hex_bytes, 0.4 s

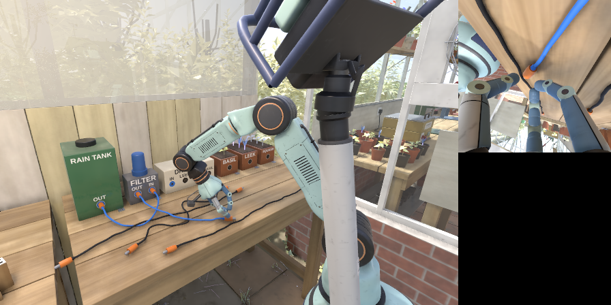R -4 486 770, 56 83 3, -3 -2 100, 19, tips 0 -36 146, 8 4 147, -7 4 147. Base. Camera 527, 0 32 95, 100 -1 0

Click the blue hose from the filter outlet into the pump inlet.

87B7DF8C0800800800DDF800800800800800800800800800800800800
